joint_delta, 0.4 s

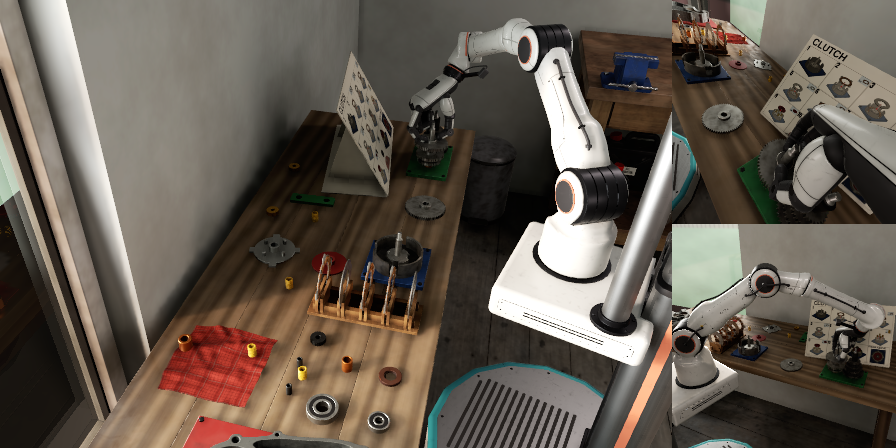R joints 47 48 67 6 98 -129, 554 -349 95, -19 15 -97, 70 71 -2, 13, tips 24 42 155, 25 89 157, 9 64 89, -15 61 79, -31 59 72. Torso joints 514. Base. Camera -30 1226 1008, 40 -70 -59, -86 -51 1

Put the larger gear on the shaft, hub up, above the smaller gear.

R500507510512480498487t502518491i503482491m500500500r500500500l501500500 B500500500
